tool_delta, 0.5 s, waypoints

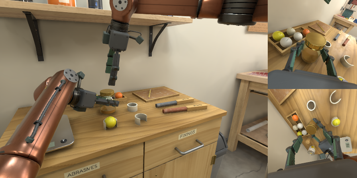R -97 125 598, -24 94 24, 26 30 -92, 90. L -115 255 632, 53 40 74, 81 0 -58, 68. Camera 303, 0 29 96, 100 0 0

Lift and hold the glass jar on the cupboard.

R501500499 L505500498500500500491
